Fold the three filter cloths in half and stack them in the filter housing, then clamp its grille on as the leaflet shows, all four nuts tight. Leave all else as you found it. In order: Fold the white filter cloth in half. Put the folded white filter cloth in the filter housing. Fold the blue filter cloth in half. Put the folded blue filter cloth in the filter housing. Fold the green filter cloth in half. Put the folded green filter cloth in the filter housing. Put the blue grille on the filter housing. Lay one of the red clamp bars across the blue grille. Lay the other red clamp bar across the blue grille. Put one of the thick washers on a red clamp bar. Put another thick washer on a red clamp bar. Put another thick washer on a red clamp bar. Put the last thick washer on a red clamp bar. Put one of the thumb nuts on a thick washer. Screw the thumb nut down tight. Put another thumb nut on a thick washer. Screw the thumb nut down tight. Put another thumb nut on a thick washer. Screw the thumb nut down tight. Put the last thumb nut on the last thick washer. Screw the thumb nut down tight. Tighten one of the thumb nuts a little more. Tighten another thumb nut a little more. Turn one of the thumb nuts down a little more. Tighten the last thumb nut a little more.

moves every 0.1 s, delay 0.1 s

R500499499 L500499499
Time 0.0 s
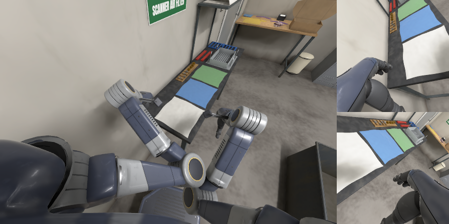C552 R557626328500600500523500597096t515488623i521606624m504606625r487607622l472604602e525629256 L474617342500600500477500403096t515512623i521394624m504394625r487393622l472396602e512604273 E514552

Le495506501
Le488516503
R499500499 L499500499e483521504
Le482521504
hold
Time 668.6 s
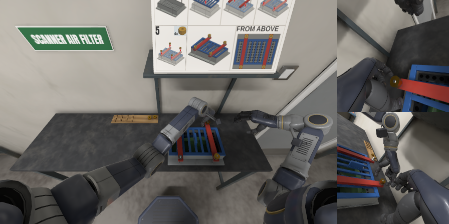C549 R592631338469593521424462552064t515507624i521586626m504587625r488587622l472589609e589627263 L555651360502600500425501434032t515485624i515418625m507457573r490459564l478461557e480614289 E500549

Lr500500502
Ll500500501
Ll500500501
hold
L499499498
L500499497500499500500
L501499496500498500500
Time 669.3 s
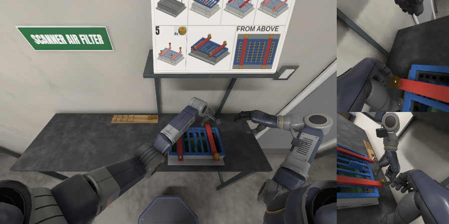C549 R592631338469593521424462552064t515507624i521586626m504587625r488587622l472589609e589627263 L555651360502600500425501434032t514485624i515420625m507456574r490459566l479461559e480614289 E500549

L501499496
L501499497
L500499497
L500499497
hold
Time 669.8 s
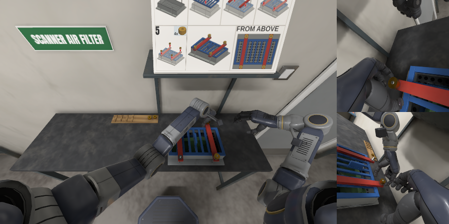C549 R592631338469593521424462552064t515507624i521586626m504587625r488587622l472589609e589627263 L556651358501600500426501433032t514485624i515420625m507456574r490459566l479461559e480614288 E500549

L500499498
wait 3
Lt500495500i500505500
hold
Li500505500
Lt500496500i501500500
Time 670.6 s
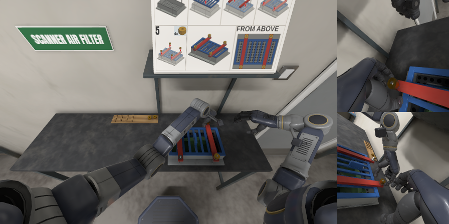C549 R592631338469593521424462552064t515507624i521586626m504587625r488587622l472589609e589627263 L556651358502600500426501433027t515481624i515423625m507456574r490459566l479461559e480614288 E500549

Lt500496500
Lt500496500i500499500
Lt501496500
Lt500496500
Lt500496500
Lt500496500
Lt500496500
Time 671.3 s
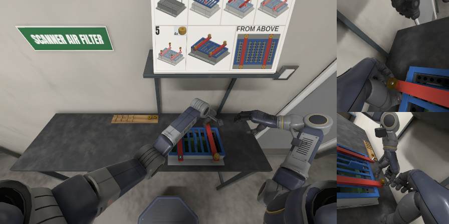C549 R592631338469593521424462552064t515507624i521586626m504587625r488587622l472589609e589627263 L556651358501600500426501433019t515473625i515422625m507456574r490459566l479461559e480614288 E500549

Lt500496500
Lt500496500
Lt500496500
Lt500496500
Lt500496500
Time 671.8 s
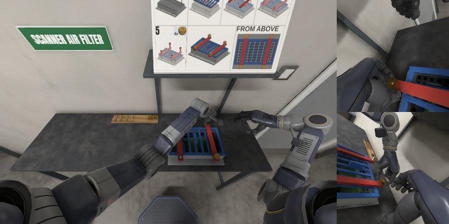C549 R592631338469593521424462552064t515507624i521586626m504587625r488587622l472589609e589627263 L556651358501600500426501433013t515467625i515422625m507456574r490459566l479461559e480614288 E500549

Lt500496500
Lt499496500
Lt499496500
Lt500496500
Lt500495500
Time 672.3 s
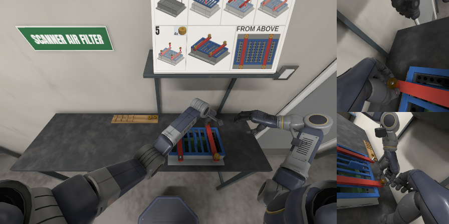C549 R592631338469593521424462552064t515507624i521586626m504587625r488587622l472589609e589627263 L556651358501600500426501433007t515461625i515422625m507456574r490459566l479461559e480614288 E500549

Lt501496498i501505499
Lt501492496i501510499m500500497r500500498l500499498
Lt501488495i501514498r500500497l501500497
Lm500500497l501499497
L499499499m500500497r500500497l501499498
Lt502488496m500500497r500500497l501499498
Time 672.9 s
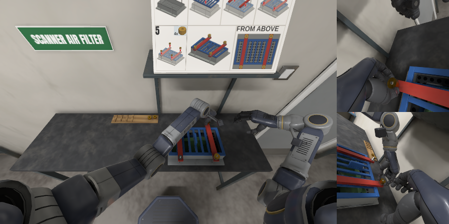C549 R592631338469593521424462552064t515507624i521586626m504587625r488587622l472589609e589627263 L556651358501600500426501433005t515460624i515424625m507456571r490459563l479461557e480614288 E500549

Lm500500497l500500498
Lm500500497r500500497l500500498
hold
Lm500500497r500499497l500499498
hold
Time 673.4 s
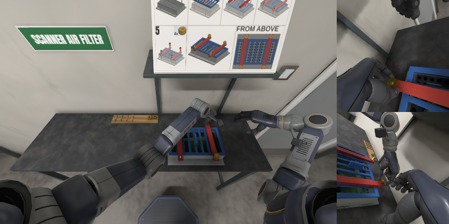C549 R592631338469593521424462552064t515507624i521586626m504587625r488587622l472589609e589627263 L556651358502600500426501433005t515460624i515424625m507456566r490459559l479460553e480614288 E500549

hold
Lm500499498r500499498l500499499
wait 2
L499499499500501500500
L499499499500505500500
L499499499500508500500
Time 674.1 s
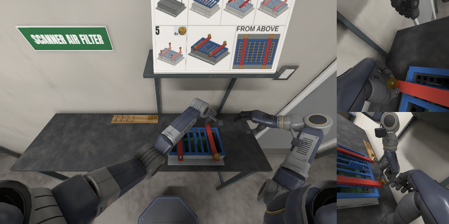C549 R592631338469593521424462552064t515507624i521586626m504587625r488587622l472589609e589627263 L556651358501600500425501434006t515460624i515424625m507455563r490458556l478458551e480614288 E500549

L499499499500510500500
L499499498500510500500
L499499498500510499500
L500499498500510499500
L499499498500510500500t499489495r499499500
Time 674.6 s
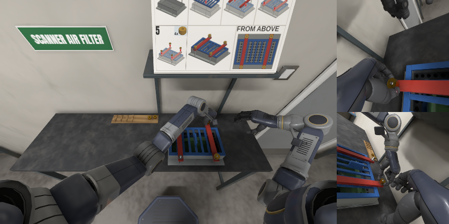C549 R592631338469593521424462552064t515507624i521586626m504587625r488587622l472589609e589627262 L556651358502600500413502451005t516460624i514425625m507455563r490458556l478458551e480612290 E500549

L499499499500510500500
L499499499500510500500
L499499498500510500500
L499498499500509500500t498491497i502509499
L499498501500509499500t500490497i502509499
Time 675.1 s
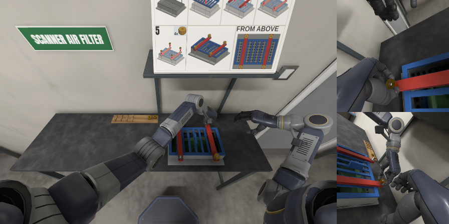C549 R592631338469593521424462552064t515507624i521586626m504587625r488587622l472589609e589627263 L556652358501600499406501466004t515460623i515427625m507455563r489457556l478458551e480609293 E500549

L498498500500510499500t500489496
L498498499501510500500t500488496
L499498499501509500500t499487496i500509498
L499498500500509500500
L499498499500510500500
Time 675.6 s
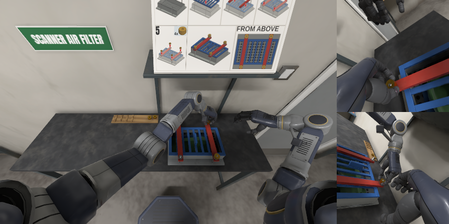C549 R592631338469593521424462552064t515507624i521586626m504587625r488587622l472589609e589627263 L556651358501600499401501485003t516459624i515428625m507455563r489457556l478458551e482603297 E500549

L498498499500508500500
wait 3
Lt500494498i501505499
Lt500499500i500501500
Lt500501500i500499500
Lt500503500i500498500
Lt499503500i500496500
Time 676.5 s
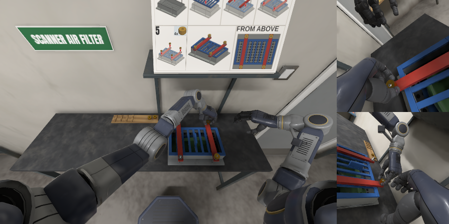C549 R592631338469593521424462552064t515507624i521586626m504587625r488587622l472589609e589627263 L556651358501600499400501492005t516460624i515427625m507455563r489457556l478458551e482601298 E500549

Lt499511500i500493500m500501502r500501502l500501501
Lt499524500i500487500m500501506r500502503l501502503
Li500491500r501503504l501503504
Li500497500m500500506r500501506l501501505
Li500503500m500500506
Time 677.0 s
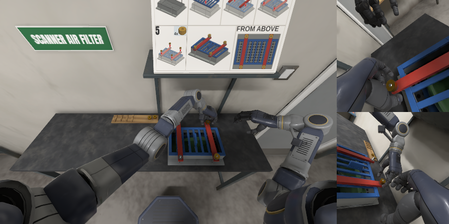C549 R592631338469593521424462552064t515507624i521586626m504587625r488587622l472589609e589627262 L556651358501600499400501492033t515483625i515414625m507456568r490460560l479461555e482601298 E500549

Li500506500r500500504l500500503
hold
Lr500500502l500500502
hold
Lm500500501
hold
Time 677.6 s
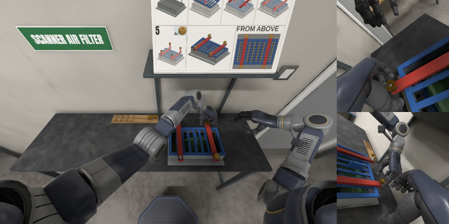C549 R592631338469593521424462552064t515507624i521586626m504587625r488587622l472589609e589627262 L556651358501600499400501492033t515486624i515420625m507456574r490460566l478461560e482601298 E500549

L499497498t500495500i500505500
L499491498
L498487498i500504500
L498486499t500496500i500504500m500500499
L499486499t500499500i500501500m499500500
L499486498t500497500i500504500
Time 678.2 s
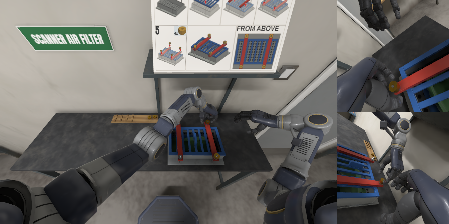C549 R592631338469593521424462552064t515507624i521586626m504587625r488587622l472589609e589627262 L556647358501600499400501492025t515481624i515426625m507456574r490460566l478461560e482601298 E500549

L493488499500497500500t500501500i500499500
L482493501500491500500
L473498502500486500500
L470499503500484500500
L471498503500484500500
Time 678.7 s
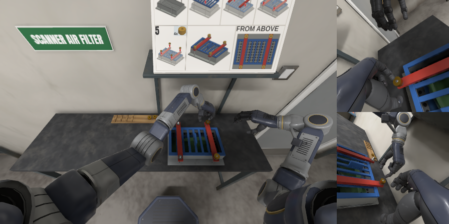C549 R592631338469593521424462552064t515507624i521586626m504587625r488587622l472589609e589627262 L548642359501600500403501477025t515481624i515426625m506456574r490460566l478461560e476610295 E500549

L472498502500484500500
L472499502500484501500
L471499503500483501500
L471499504500483500500
L471499503500484500500
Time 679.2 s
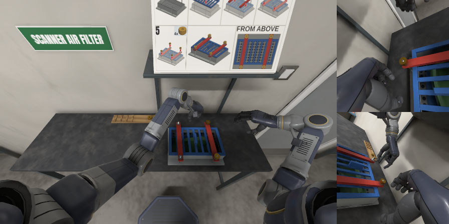C549 R592631338469593521424462552064t515507624i521586626m504587625r488587622l472589609e589627263 L533642361501600500415501448025t515481624i515426625m506456574r490460566l478461560e468620289 E500549

L471498503500484501500
L471498503500484501500
L471498503500484501500
L471499503500484501500
L472501504500484500500
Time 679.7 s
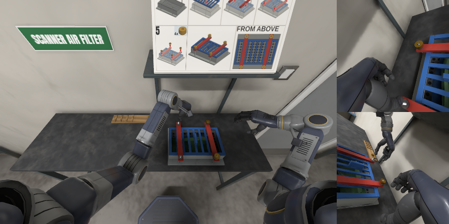C549 R592631338469593521424462552064t515507624i521586626m504587625r488587622l472589609e589627263 L519641363501600500432501426025t515481624i515426625m506456574r490460566l478461560e465624285 E500549

L471504507500485500500
L471507509500485501500
L471508509500485501500
L471508508500485500500
L470507509501484500500
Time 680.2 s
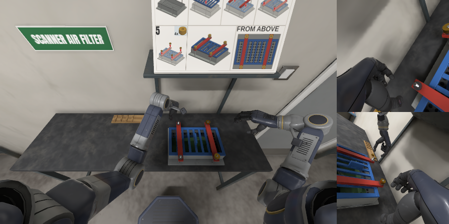C549 R592631338469593521424462552064t515507624i521586626m504587625r488587622l472589609e589627263 L504644367500600500457500410025t515481624i515426625m506456574r490460566l478461560e461628281 E500549

L470508509500484500500
L471508509500485500500
L471508509500485501500
L471508509500485501500
L471508508500485500500
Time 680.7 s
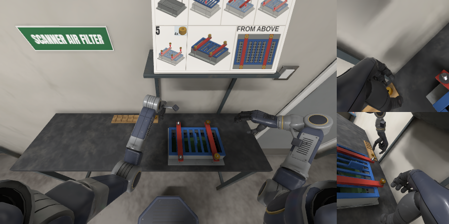C549 R592631338469593521424462552064t515507624i521586626m504587625r488587622l472589609e589627263 L486649373500600500488500401025t515481624i515426625m506456574r490460566l478461560e458629279 E500549

L471508508501484500500
L471508509501484500500
L471508509500485500500
L474509508500487500500
L482513507500492500500
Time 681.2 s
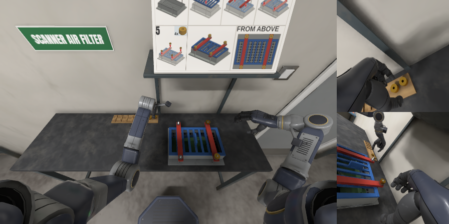C549 R592631338469593521424462552064t515507624i521586626m504587625r488587622l472589609e589627263 L471654378500600500516500401025t515481624i515426625m506456574r490460566l478461560e457629280 E500549

L489515507500496500500
L491516506500497501500
L491516506501497501500
L491516506501497500500
L492513504
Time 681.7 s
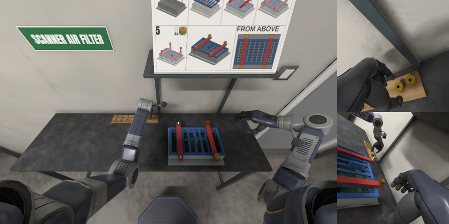C549 R592631338469593521424462552064t515507624i521586626m504587625r488587622l472589609e589627263 L466662382499600500524500403025t515481624i515426625m506456574r490460566l478461560e456629281 E500549

L495506502500499500500
hold
hold
hold
hold
hold
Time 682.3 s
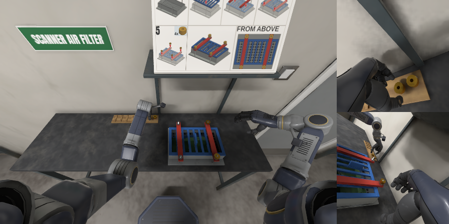C549 R592631338469593521424462552064t515507624i521586626m504587625r488587622l472589609e589627263 L464665383499600500526500403025t515481624i515426625m506456574r490460566l478461560e456629281 E500549

L500500499
hold
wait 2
L499500499
L499502499
L499504499
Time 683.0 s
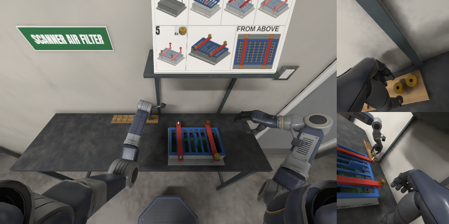C549 R592631338469593521424462552064t515507624i521586626m504587625r488587622l472589609e589627263 L464666383499600500526500403025t515481624i515426625m506456574r490460566l478461560e456629281 E500549

L499505499
L499505500
L499504500500499499500
L499504499
L499504499
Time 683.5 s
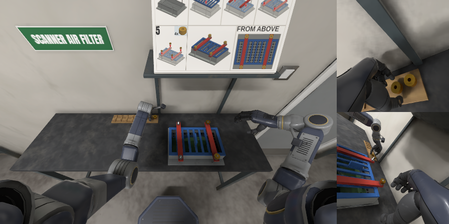C549 R592631338469593521424462552064t515507624i521586626m504587625r488587622l472589609e589627263 L464669383500600500527500404025t515481624i515426625m506456574r490460566l478461560e456629281 E500549

L499503499
L499501499
hold
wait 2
Lt500495500i500504500
hold
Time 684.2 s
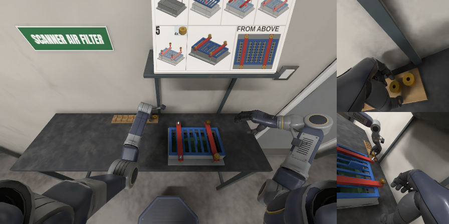C549 R592631338469593521424462552064t515507624i521586626m504587625r488587622l472589609e589627263 L464670383500600500527500404025t515481624i515426625m506456574r490460566l478461560e456629281 E500549

Lt500495500i500504500
Lt500496500i500504500
Lt500496500i500504500
Lt500496500i500504500
Lt500495500i500504500
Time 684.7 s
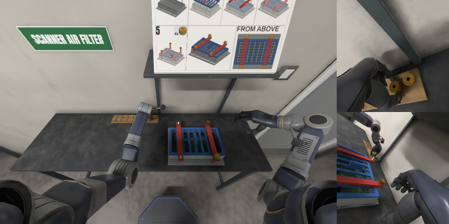C549 R592631338469593521424462552064t515507624i521586626m504587625r488587622l472589609e589627263 L464670383500600500527500404014t515473625i516432625m506456574r490460566l478461560e456629281 E500549

Lt500495500i500504500
Lt500499500i500501500
Lt500494498i500506498m500500499r500500499l501500499
Lt501489497i501511497m501500497r500500497l501500497
Lt501487496i501513496
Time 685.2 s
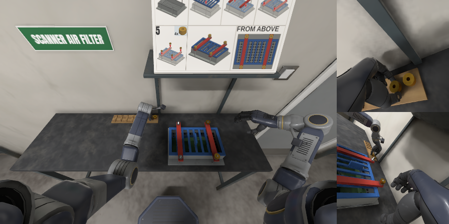C549 R592631338469593521424462552064t515507624i521586626m504587625r488587622l472589609e589627263 L464670383500600500527500404011t515471625i516434625m506456574r490460565l479461559e456629281 E500549

Lm500500497r500500497l501500497
Lm500500497r500500497
Lt501487497m500500497l500500498
Lm500500497r500500497l500500498
hold
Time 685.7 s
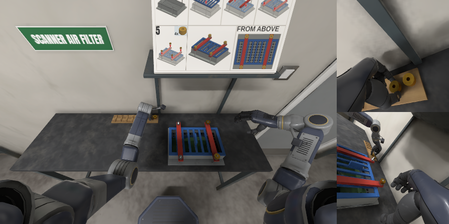C549 R592631338469593521424462552064t515507624i521586626m504587625r488587622l472589609e589627263 L464670383500600500527500404010t515471624i515435625m507456569r490460561l479461555e456629281 E500549

Lt501487496m500500497r500499497l500499498
hold
Lm500500497r500499498l500499498
hold
hold
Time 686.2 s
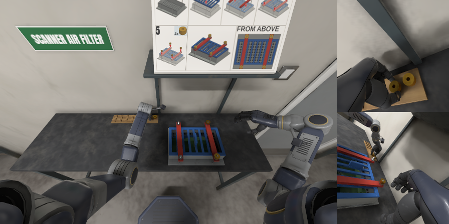C549 R592631338469593521424462552064t515507624i521586626m504587625r488587622l472589609e589627263 L464670383500600500527500404010t515470624i515434625m507456564r490459557l478459552e456629281 E500549

L499497499i502513497m500499499r500499499l500499499
L499494499
L500490499
L500486499r499499499
L499484499
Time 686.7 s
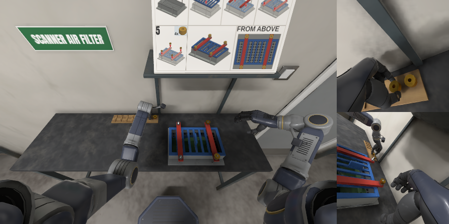C549 R592631338469593521424462552064t515507624i521586626m504587625r488587622l472589609e589627262 L464667383500600500527500404010t515470624i515434625m507455563r490458556l478458551e456629281 E500549

L499483498500501500500
L503482489500503500500
L507481481500506500500
L509480476500507500500
L509479476500507500500
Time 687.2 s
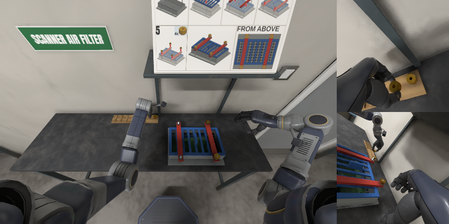C549 R592631338469593521424462552064t515507624i521586626m504587625r488587622l472589609e589627262 L467656377500600501520501402010t515470624i515434625m507455563r490457556l478458551e456631278 E500549

L510480476500507500500
L511481476499507500500
L514486473499509500500
L518492470500510500500
L520495467500510500500t500488497i502513496
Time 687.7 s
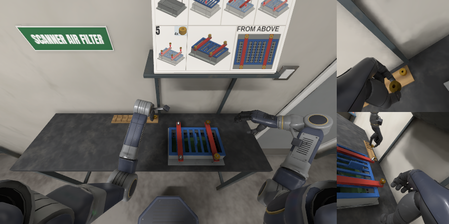C549 R592631338469593521424462552064t515507624i521586626m504587625r488587622l472589609e589627263 L473648365500600501506501400010t515470624i515434625m507455563r490457556l478458551e455633273 E500549

L520495467499511500500
L520495467499511500500
L520495468499511499500
L520495468500510499500
L520495467500510500500
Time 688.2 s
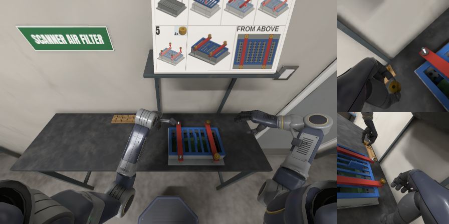C549 R592631338469593521424462552064t515507624i521586626m504587625r488587622l472589609e589627263 L487646346500600501484501401011t514471624i515435625m507455563r490457556l478458551e453637261 E500549

L520495467500511500500
L521495468499511500500
L520495468499511500500
L520494468500511500500
L520495467500510499500
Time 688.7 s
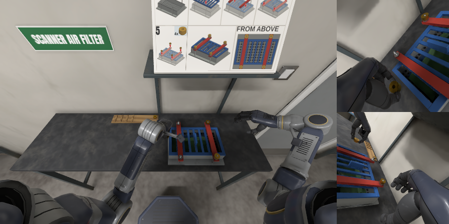C549 R592631338469593521424462552064t515507624i521586626m504587625r488587622l472589609e589627263 L498643329500600501464500407011t514471624i515435625m507455563r490457556l478458551e451639255 E500549

L520495467499510499500
L520495467499511500500
L520495469500510500500t503487497
L516501476500508500500
L512507482500506500500
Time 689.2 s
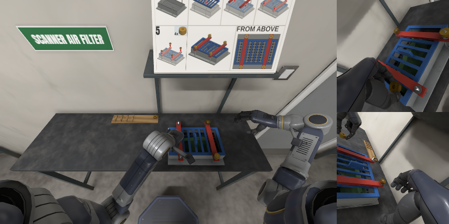C549 R592631338469593521424462552064t515507624i521586626m504587625r488587622l472589609e589627263 L509642313500600500448500414011t515471625i515435625m507455563r490457556l478458551e450639251 E500549

L511510485500505500500
L510510487500504499500
L505506492
L501501496500501500500
hold
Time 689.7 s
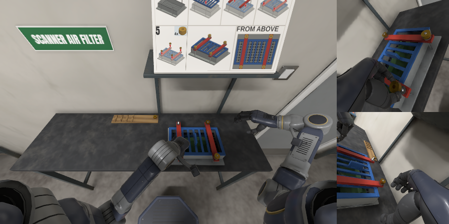C549 R592631338469593521424462552064t515507624i521586626m504587625r488587622l472589609e589627263 L514646308500600500443500418011t515471625i515435625m507455563r490457556l478458551e448640248 E500549

hold
hold
L499500500t501487496i502512497
hold
L499500499
L499501499
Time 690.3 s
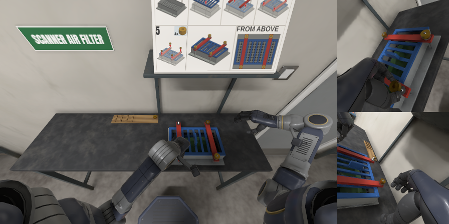C549 R592631338469593521424462552064t515507624i521586626m504587625r488587622l472589609e589627263 L514646308500600500443500418010t515470624i515434625m507455563r490457556l478458551e448640248 E500549

hold
L498501499
hold
L499500499
L499501499
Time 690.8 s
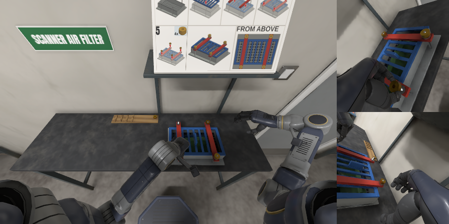C549 R592631338469593521424462552064t515507624i521586626m504587625r488587622l472589609e589627263 L514646308500600500443500418010t515470624i515434625m507455563r490457556l478458551e448640248 E500549

hold
L499501499
hold
L499501499
hold
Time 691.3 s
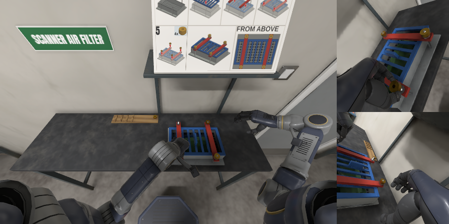C549 R592631338469593521424462552064t515507624i521586626m504587625r488587622l472589609e589627263 L514647308500600500443500418010t515470624i515434625m507455563r490457556l478458551e447640247 E500549

L499501499
hold
L499501499
hold
L499501499
